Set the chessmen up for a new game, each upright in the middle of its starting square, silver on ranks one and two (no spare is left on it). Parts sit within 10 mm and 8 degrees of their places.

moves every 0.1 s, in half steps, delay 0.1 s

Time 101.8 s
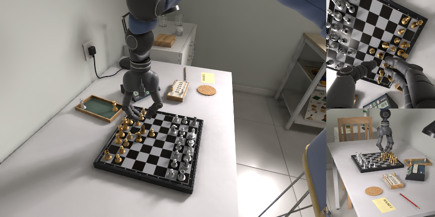C538 R485607377499600500400499494019t500478677i515520679m485521678e554487453

hold
hold
R502508499
R502520499
R500532497
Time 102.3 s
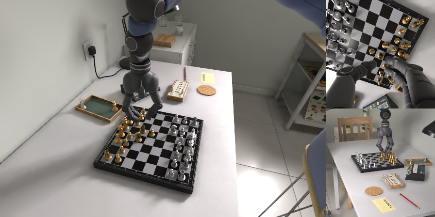C538 R485609377500600500400500493019t500478677i515520679m485521678e554488453

R500536497
R503534498
R503528498
R502518499e494510499
R500508497
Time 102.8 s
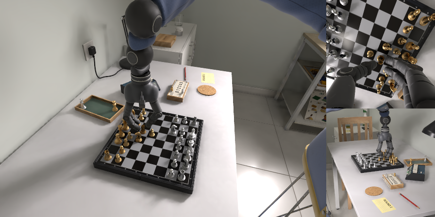C538 R485618377500600500400500494019t500478677i515520679m485521678e551494454

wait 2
R502498499
hold
Rt500503500i500498500
hold
Rt500503500
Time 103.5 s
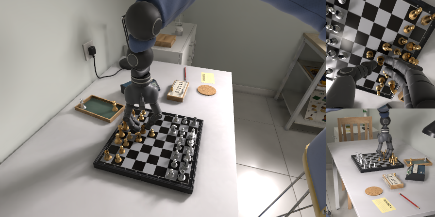C538 R485619377500600500400500494017t500480677i515519679m485521678e551494453

Rt500504500i500498501
Ri500498500
Ri500497500
Ri500496499
hold
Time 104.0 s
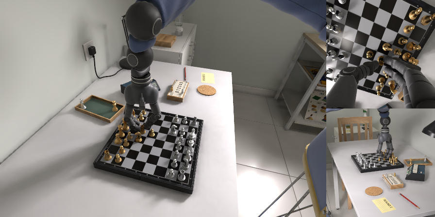C538 R485619376500600500400500493012t500484677i515516679m485521678e551494453

Ri500496499
Rt500500499
Ri500496499
Ri500496499
Rt500501499
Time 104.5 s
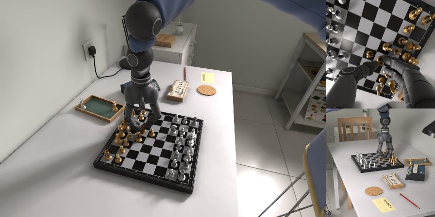C538 R485619377500600500400500494011t500483676i515513678m485521678e551494453

R502494499t500502499
R500480500t500503500i500497499
R498466504500498500500
R494452515
R489446529500496500500
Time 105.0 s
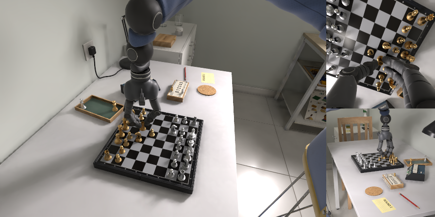C538 R484614378500600500400500493010t500483677i515513678m485521678e552492454

R486458544502496499500
R483478553502494499500e523490513
R482490559500494500500e524496515
R479494561500494500500e522500516
R481498560500494500500
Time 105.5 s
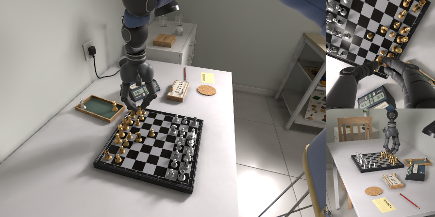C538 R480607392500600500401500488010t500484677i515513678m485521678e559488457

R481500557501494502500
R485510549503494500500
R488520537
R491524522
R497522510501498502500
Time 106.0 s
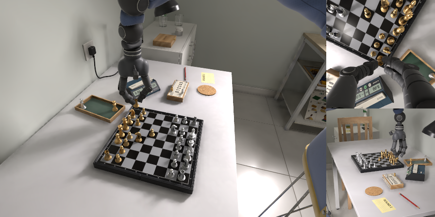C538 R475610405500600500401500483010t500484677i515513678m485521678e562490460

R500514503
R502506499
hold
hold
hold
R500504497
